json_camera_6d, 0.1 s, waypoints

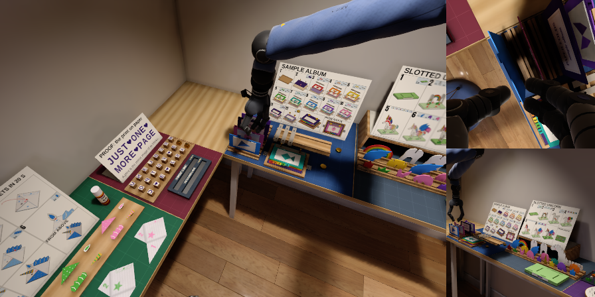R 128 -83 917, -2 64 77, 78 -47 41, 18, tips 0 -25 177, 15 15 179, -15 15 178. Base. Camera 1588, 0 -66 -75
{"arm": {"position": [0.128, -0.083, 0.917], "rotation": [-0.621, -0.610, 0.493, 0.784, -0.468, 0.409], "gripper": 0.018, "thumb": [0.000, -0.025, 0.177], "index": [0.015, 0.015, 0.179], "middle": [-0.015, 0.015, 0.178]}, "base": [0.000, 0.000, 0.000]}

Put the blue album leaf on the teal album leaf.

{"arm": {"position": [0.100, -0.080, 0.925], "rotation": [-0.872, -0.371, 0.319, 0.489, -0.659, 0.572], "gripper": 0.010, "thumb": [0.000, -0.020, 0.176], "index": [0.015, 0.012, 0.178], "middle": [-0.015, 0.013, 0.178]}, "base": [0.000, 0.000, 0.000]}
